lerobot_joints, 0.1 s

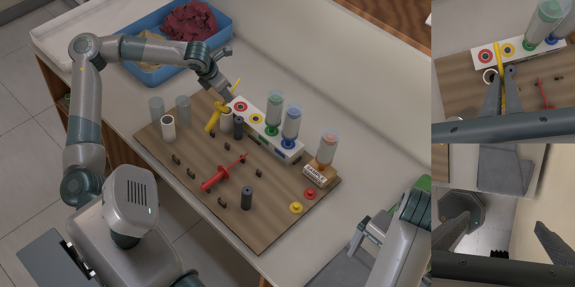R joints 5 133 22 93 -42 109 -162, 379 -468 478, 0 0 -100, 0 -100 0, 128. L joints 118 53 -103 110 -87 75 -130, 648 274 230, 41 -10 -91, -13 -99 5, 7. Torso joints 589. Base. Camera -145 -535 1461, 41 45 -80, 74 -67 0
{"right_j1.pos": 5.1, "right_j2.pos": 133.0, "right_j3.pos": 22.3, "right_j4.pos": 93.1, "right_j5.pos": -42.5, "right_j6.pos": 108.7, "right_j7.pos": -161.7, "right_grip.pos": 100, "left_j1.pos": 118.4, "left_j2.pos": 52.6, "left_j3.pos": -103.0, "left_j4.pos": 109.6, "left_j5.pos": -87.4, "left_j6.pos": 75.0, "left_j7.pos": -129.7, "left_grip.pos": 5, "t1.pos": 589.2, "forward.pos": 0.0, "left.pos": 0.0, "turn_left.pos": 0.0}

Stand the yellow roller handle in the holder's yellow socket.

{"right_j1.pos": 5.1, "right_j2.pos": 133.0, "right_j3.pos": 22.3, "right_j4.pos": 93.1, "right_j5.pos": -42.5, "right_j6.pos": 108.7, "right_j7.pos": -161.7, "right_grip.pos": 100, "left_j1.pos": 118.1, "left_j2.pos": 53.6, "left_j3.pos": -101.5, "left_j4.pos": 112.2, "left_j5.pos": -96.7, "left_j6.pos": 68.6, "left_j7.pos": -127.1, "left_grip.pos": 0, "t1.pos": 589.2, "forward.pos": 0.0, "left.pos": 0.0, "turn_left.pos": 0.0}
